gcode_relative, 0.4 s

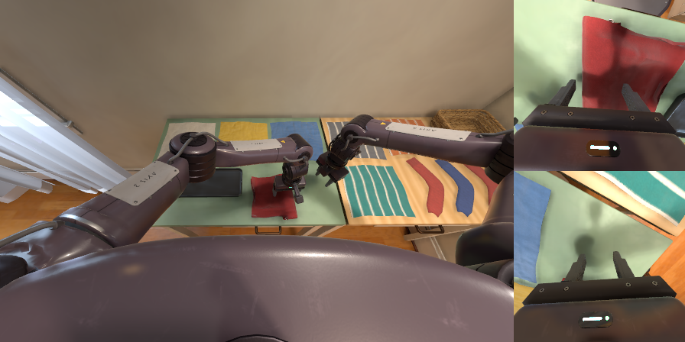R 453 -282 862, -1 0 -100, -86 -50 1, 51. L 406 -126 822, 0 0 -100, -10 100 0, 88. Base. Head 0 60. Camera 123 -3 1509, 49 0 -87, 0 -100 0

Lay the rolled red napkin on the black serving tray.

T2 G91 G1 X-0.4 Y-0.1 Z-8.1
